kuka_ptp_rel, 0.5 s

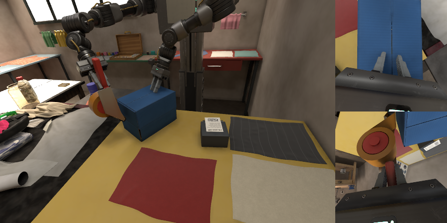R joints 83 20 -86 36 -55 24 49, 765 -188 1121, 31 59 -75, -88 47 0, 22. L joints 85 0 -116 91 -43 -29 135, 542 -72 1009, 40 -32 -86, -63 -78 0, 31. Torso joints 924. Base. Camera 1246 282 1366, -78 -32 -54, -33 94 -8

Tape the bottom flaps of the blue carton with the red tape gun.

R: PTP_REL {A1 -1.06, A2 2.29, A3 2.87, A4 5.95, A5 -0.34, A6 -4.00, A7 1.69}
R: GRIP(0.3)
L: PTP_REL {A1 -0.05, A2 -0.09, A3 0.08, A4 0.08, A5 -0.14, A6 -0.14, A7 0.13}
L: GRIP(30.1)
SET_base({forward 0.0, left 0.0, turn_left 0.05})
